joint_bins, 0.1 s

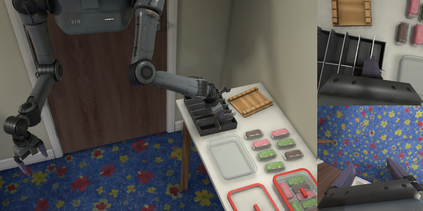R joints 2 -5 11 99 20 -97 103, 441 -296 150, 7 11 -99, 73 -68 -2, 94. L joints 51 -18 117 99 27 -29 129, 203 551 70, -7 43 -90, 99 16 0, 1. Torso joints 627. Base. Camera 1463 115 1429, -71 7 -70, 11 99 -1

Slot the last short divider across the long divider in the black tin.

128 128 128 128 128 128 128 255 126 129 129 124 126 130 130 0 128 128 128 128
